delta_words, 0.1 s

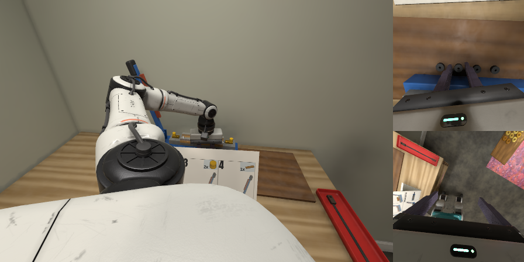R 372 107 -94, 0 100 0, 18 0 -98, 128. L 39 540 598, 0 100 0, -100 0 -2, 40. Base. Head 80 32. Camera 567, 0 53 85, 100 0 0

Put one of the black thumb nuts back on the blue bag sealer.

R right 0 L right 0 tipaway 0 close 25 B500500500
